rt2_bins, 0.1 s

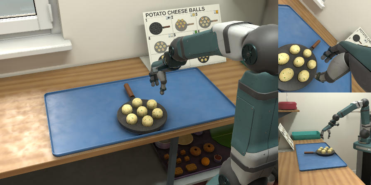R 456 -251 157, 1 0 -100, 83 -56 1, 44, tips 15 18 124, 24 76 126, 6 76 125. Base. Camera -2 562 775, 46 -68 -57, -83 -56 1

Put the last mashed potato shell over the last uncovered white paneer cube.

0 124 131 132 128 128 128 140 128 128 128 128 128 128 128 128 128 128 128 128
